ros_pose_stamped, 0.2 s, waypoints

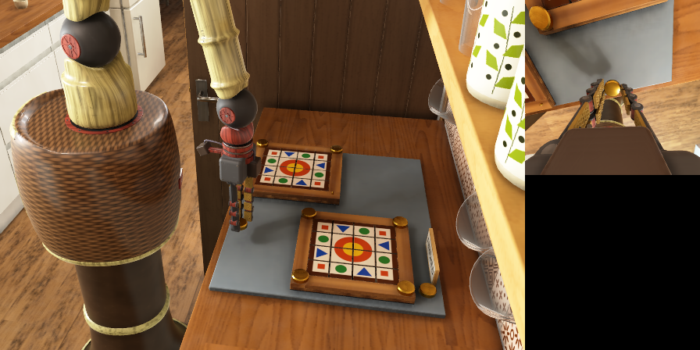R 356 -193 82, 0 -1 -100, -36 -93 1, 34. Base. Camera 385 -1160 843, 2 83 -55, 100 -2 0
pose: {position: {x: 0.3561, y: -0.1926, z: 0.0820}, orientation: {x: 0.984, y: -0.181, z: -0.001, w: 0.005}}
gripper: {position: 0.0339}
base: {forward: 0.0000, left: 0.0000, turn_left: 0.000}

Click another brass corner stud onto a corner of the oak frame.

pose: {position: {x: 0.3614, y: -0.1402, z: 0.0834}, orientation: {x: 0.966, y: -0.257, z: -0.002, w: 0.000}}
gripper: {position: 0.0240}
base: {forward: -0.0001, left: -0.0006, turn_left: 0.000}
